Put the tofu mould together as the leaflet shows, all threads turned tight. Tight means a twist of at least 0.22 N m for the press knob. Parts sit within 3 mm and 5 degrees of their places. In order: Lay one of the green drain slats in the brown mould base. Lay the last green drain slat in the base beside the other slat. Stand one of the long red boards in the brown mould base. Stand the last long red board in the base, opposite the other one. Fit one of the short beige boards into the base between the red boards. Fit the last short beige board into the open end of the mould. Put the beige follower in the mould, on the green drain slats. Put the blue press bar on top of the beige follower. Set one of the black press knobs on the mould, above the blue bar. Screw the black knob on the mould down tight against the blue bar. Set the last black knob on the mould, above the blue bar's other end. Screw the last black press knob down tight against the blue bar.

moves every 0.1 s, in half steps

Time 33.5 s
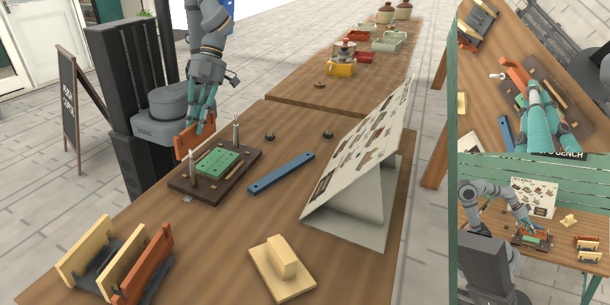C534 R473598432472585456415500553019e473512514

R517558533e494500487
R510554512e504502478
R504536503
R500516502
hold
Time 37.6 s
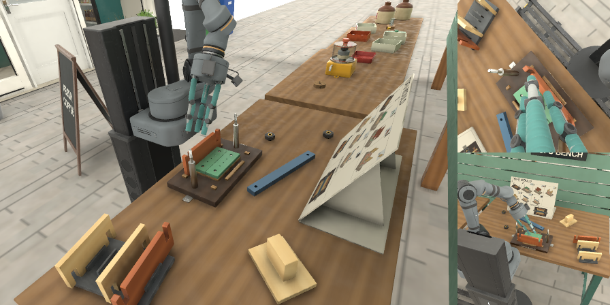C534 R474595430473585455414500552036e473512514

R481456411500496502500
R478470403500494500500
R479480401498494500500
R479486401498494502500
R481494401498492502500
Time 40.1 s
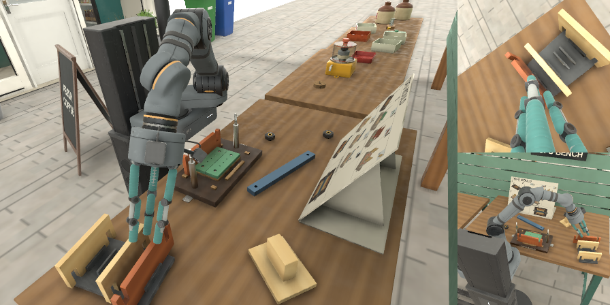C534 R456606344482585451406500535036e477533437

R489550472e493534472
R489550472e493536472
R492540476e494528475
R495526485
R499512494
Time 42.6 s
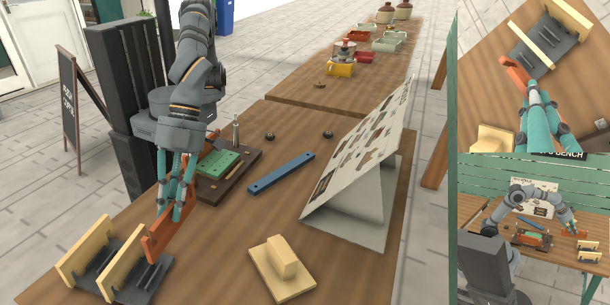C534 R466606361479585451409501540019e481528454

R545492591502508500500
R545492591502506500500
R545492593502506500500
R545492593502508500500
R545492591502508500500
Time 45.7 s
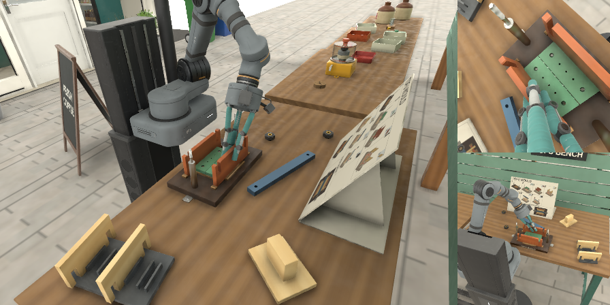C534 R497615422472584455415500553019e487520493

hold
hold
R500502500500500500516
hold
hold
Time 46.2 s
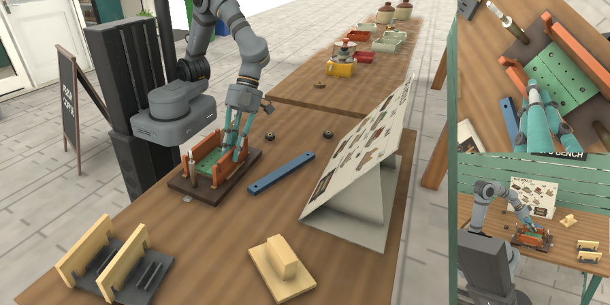C534 R497616422472584455415500553025e487520493

hold
hold
hold
R500490500
R500464498
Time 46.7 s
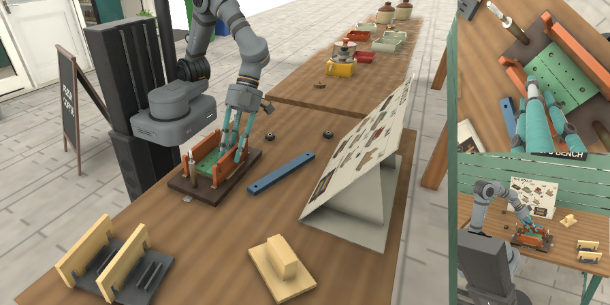C534 R497615422472584455415500553035e487520494

R497438493
R489422484502500498500
R478424466507498497500
R461442443511496496500
R450464424513496496500
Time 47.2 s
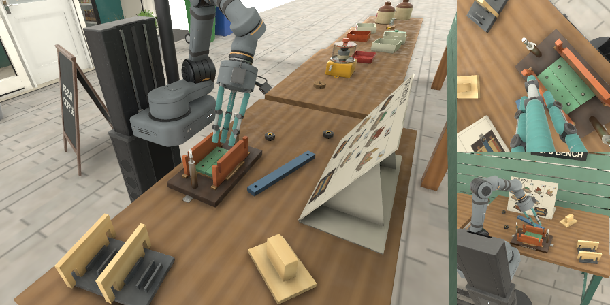C534 R492597415475587458414500552035e483515495

R446480415513494494500
R444490415515494495500e499516423
R442492415515494495500
R441494417514492492500
R444496415514492492500
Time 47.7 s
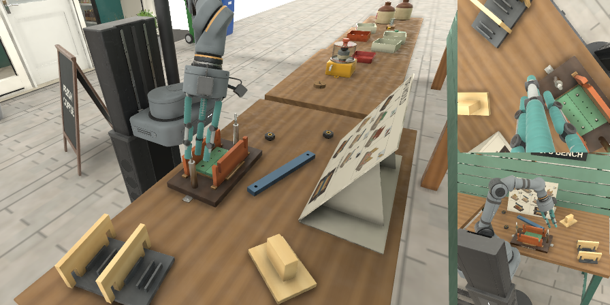C534 R477593393483594470412499547036e483519472

R444496415513494494500
R444496415513494494500
R444498415514494492500
R444500415514494492500
R444500415514492492500
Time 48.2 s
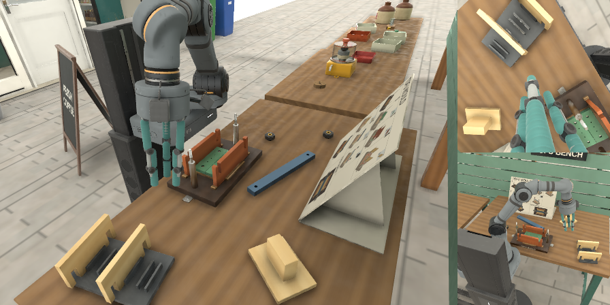C534 R462592369491598484409499542036e477527439

R443498417514492492500
R443498417514494492500
R443498419513494494500e432538375
R446504426511496494500e429544384
R458526440509496493500
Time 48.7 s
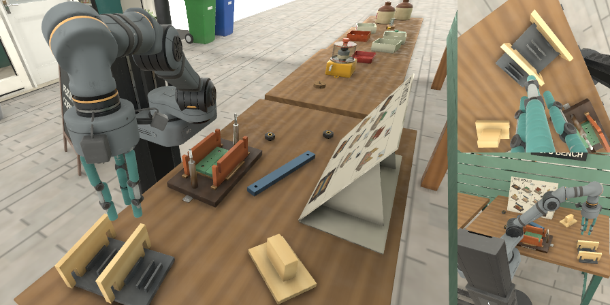C534 R447592348498600497407500537036e460536405

R469544458507496495500
R485550479
R497542493
R504522501
hold
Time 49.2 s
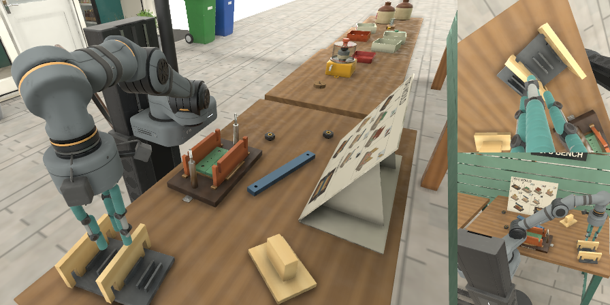C534 R443603342501600500406501535036e455543397

hold
R500518500
R502538500
R502550500
R500550500
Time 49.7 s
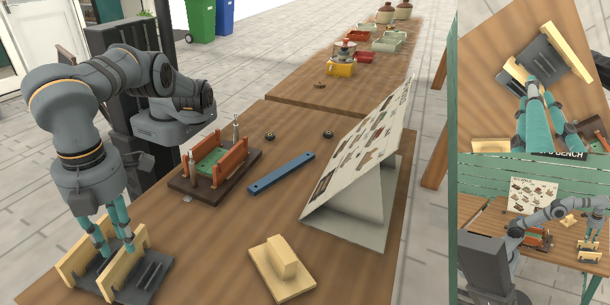C534 R443609342501600500406501535036e456546398

R498542500
R500530500
R500516500
hold
hold
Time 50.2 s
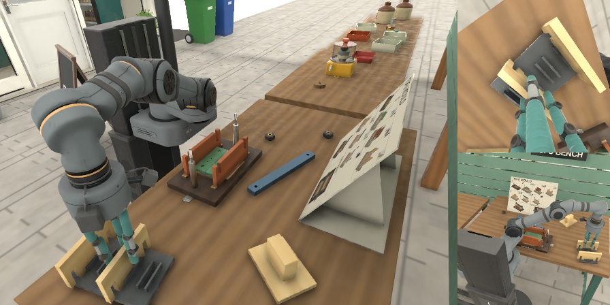C534 R443616342501600500406501535036e457550398

R500500500498500500474
hold
R500500500
hold
hold
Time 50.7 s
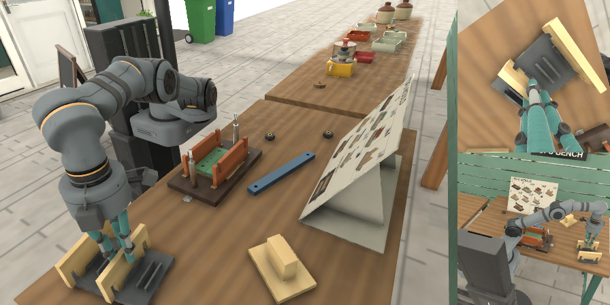C534 R443616342501600499406501535020e457550399

hold
hold
hold
R500496500
R502474502502500500500
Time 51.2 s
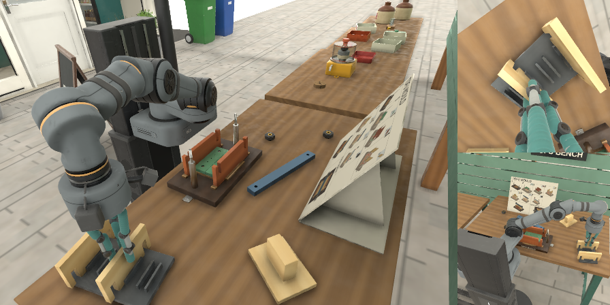C534 R443616342501600500406501535019e457550399

R504448511502496500500
R517438533500486500500
R531440558500478500500e529454554
R542446576502472500500
R545452583502470500500
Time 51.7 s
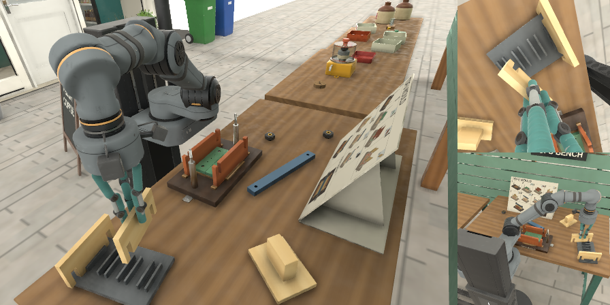C534 R450600355501600499402501518019e462538409

R544456585502468500500
R544456587502466500500
R546456587504466501500
R544454587504468501500
R544454587502468500500
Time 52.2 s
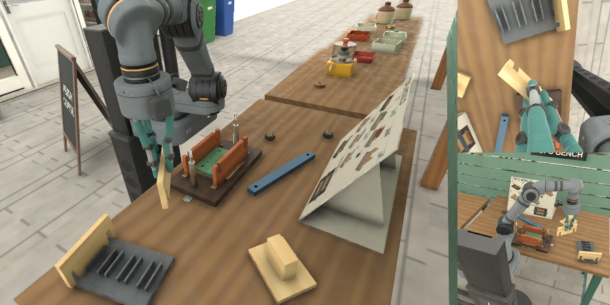C534 R462588378501600499401501487019e473524433

R544456587502468500500
R544456587504466501500
R546460587504466501500
R547478589502466500500
R549496594502466500500
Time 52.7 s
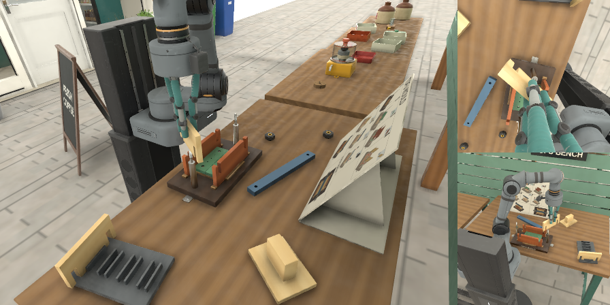C534 R475579402501600499410500457019e480515458

R548508596502464500500
R549514594502464500500
R549518592502464500500
R549518592502464500500
R547518591502466500500
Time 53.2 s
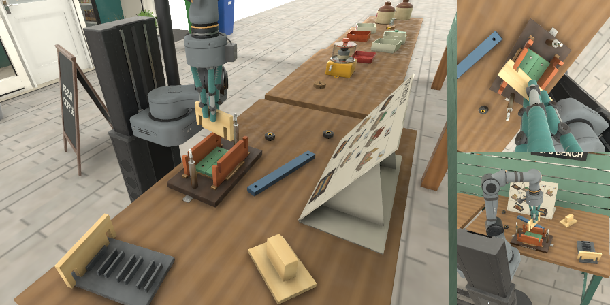C534 R488584428500600499430500429019e484512484

R545520589502466500500
R542530576502470500500
R533540558502478500500
R519544532500488498500
R506540511500496498500
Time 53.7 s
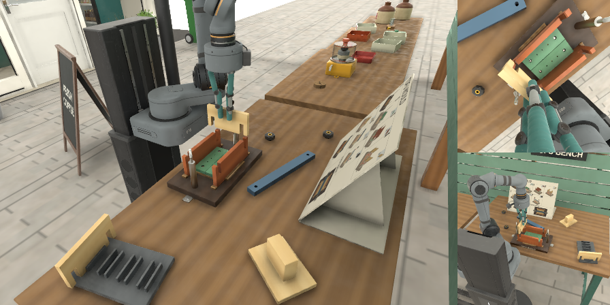C534 R496593443500600500446500416019e482512500

R502524502
hold
hold
hold
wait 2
R500502500
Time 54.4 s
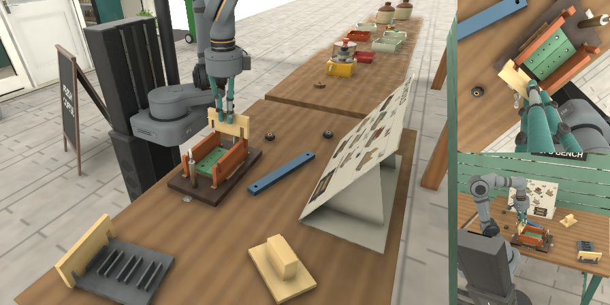C534 R496595443500600500446500416019e482512499

R500506498500498498500
R502508498
R500510500
R500510502
R500510502
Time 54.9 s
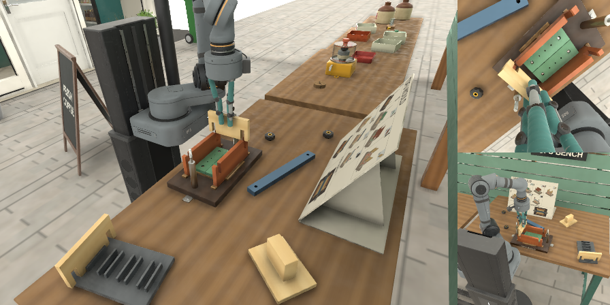C534 R496598443501600500446501416019e482512499

R500508500
R500508500
R500510500
R500510500
R500510500
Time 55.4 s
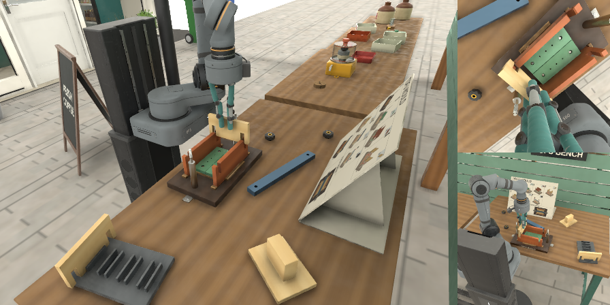C534 R496601443501600500446501416019e482512498

R500510500
R500508500
R500508500
R500510500
R500510500
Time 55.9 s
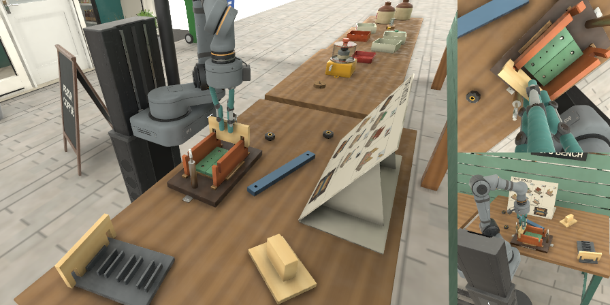C534 R496603443501600500447501415019e482512497

R500510500
R500508500
R500504500
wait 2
R500500500
R500502500
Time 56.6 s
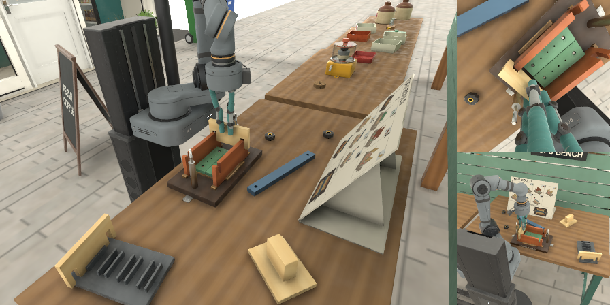C534 R496605443501600500446501416019e482512497

R500506500
R500510500
R500510500
R500510500
R500510500
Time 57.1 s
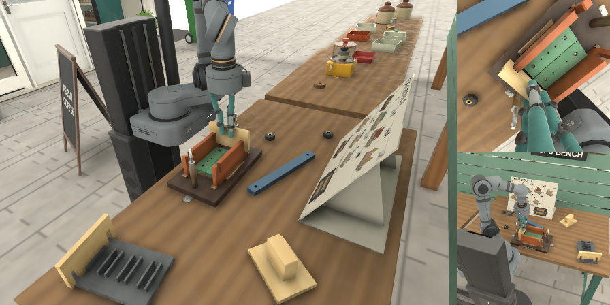C534 R496607443501600500447501415019e483512496

R500510500
R500510500
R500510500
R500510500
R500510500
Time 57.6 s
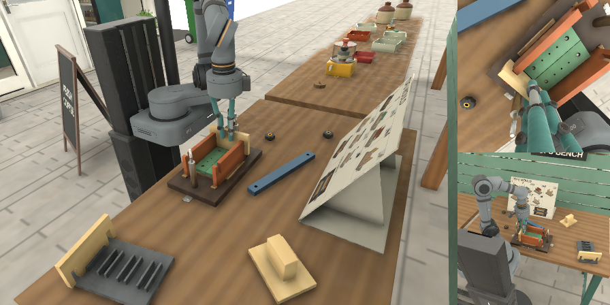C534 R496610443501600500446501416019e483512495

R500510500
R500510500
R500510500
R500510500
R500510500
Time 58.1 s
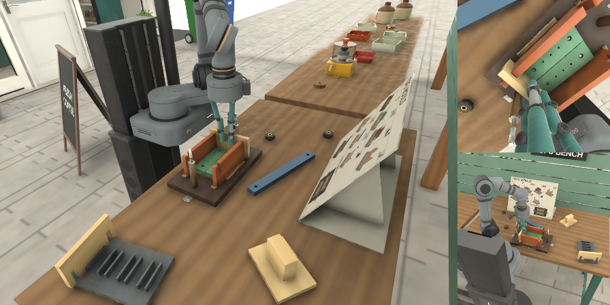C534 R496613443501600500446501416019e483512493

R500510500
R500508500
hold
R500502500500502500500
hold
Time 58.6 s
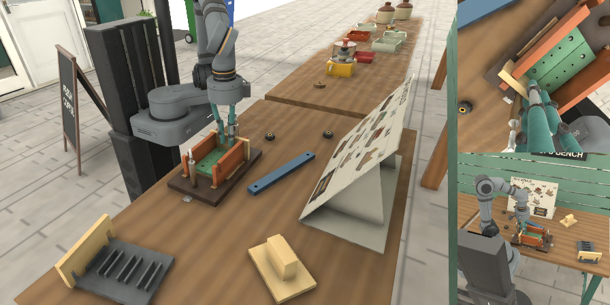C534 R496615443501600500446501416019e484512492

R500502500500500500500
R500500500
hold
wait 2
R500500500500500500510
hold
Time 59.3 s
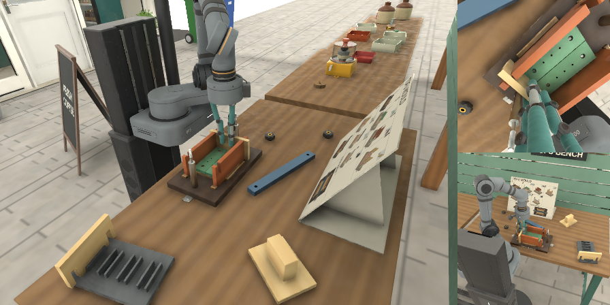C534 R496615443501600500446501416023e483512492

hold
hold
R500490500
R498466498
R490446488498504500500
